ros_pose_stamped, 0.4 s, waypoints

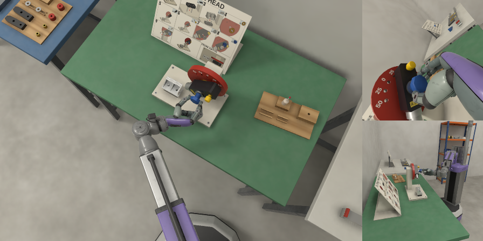R 747 128 214, 91 -42 0, -42 -91 -7, 34, tips 15 22 122, 24 70 123, 6 70 122, -8 28 65, -17 30 57. Base. Camera 391 129 1201, 27 4 -96, 11 -99 -1
pose: {position: {x: 0.7471, y: 0.1278, z: 0.2145}, orientation: {x: 0.683, y: -0.176, z: 0.697, w: 0.126}}
gripper: {position: 0.0336}
thumb: {thumb_x: 0.0152, thumb_y: 0.0215, thumb_z: 0.1217}
index: {index_x: 0.0244, index_y: 0.0702, index_z: 0.1234}
middle: {middle_x: 0.0058, middle_y: 0.0702, middle_z: 0.1224}
ring: {ring_x: -0.0076, ring_y: 0.0282, ring_z: 0.0652}
little: {little_x: -0.0170, little_y: 0.0305, little_z: 0.0574}
base: {forward: 0.0000, left: 0.0000, turn_left: 0.000}

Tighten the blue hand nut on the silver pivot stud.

pose: {position: {x: 0.7478, y: 0.1280, z: 0.2131}, orientation: {x: 0.540, y: -0.461, z: 0.678, w: -0.190}}
gripper: {position: 0.0191}
thumb: {thumb_x: 0.0176, thumb_y: 0.0394, thumb_z: 0.1168}
index: {index_x: 0.0226, index_y: 0.0591, index_z: 0.1214}
middle: {middle_x: 0.0065, middle_y: 0.0642, middle_z: 0.1208}
ring: {ring_x: -0.0086, ring_y: 0.0292, ring_z: 0.0631}
little: {little_x: -0.0165, little_y: 0.0307, little_z: 0.0581}
